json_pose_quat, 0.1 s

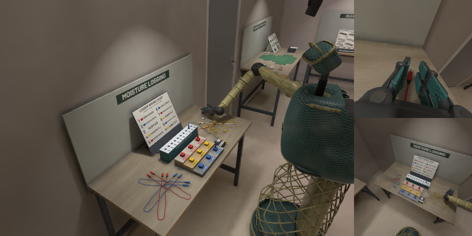R 895 -473 49, 79 -48 -37, -52 -85 -1, 23. Base. Camera 300 1427 1166, 36 -77 -52, -91 -40 -5
{"arm": {"position": [0.895, -0.473, 0.049], "rotation": [0.150, 0.797, -0.228, 0.539], "gripper": 0.023}, "base": [0.000, 0.000, 0.000]}

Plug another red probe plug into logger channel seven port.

{"arm": {"position": [0.898, -0.474, 0.034], "rotation": [0.154, 0.798, -0.228, 0.537], "gripper": 0.022}}
